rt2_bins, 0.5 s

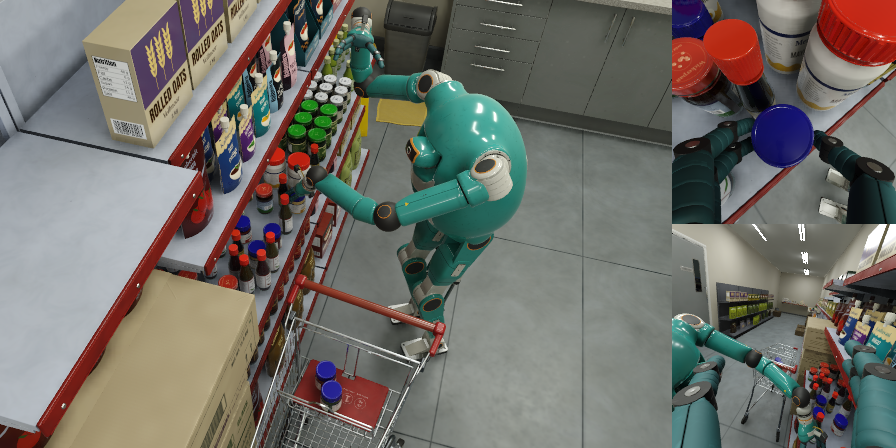R 300 -242 1329, 31 95 -7, 94 -29 20, 126, tips 0 -75 146, 12 74 147, -12 74 147. L 520 -177 829, 18 -52 -84, -95 -32 0, 58, tips 0 37 145, 12 -38 146, -12 -36 147. Base. Camera 832 1385 2412, -19 -65 -74, -97 25 3

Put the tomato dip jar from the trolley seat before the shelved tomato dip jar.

0 128 128 128 128 128 128 0 128 128 128 128 128 128 128 128 128 126 134 136 128 128 128 117 128 131 128 128 126 128 128 124 128 128 128 128
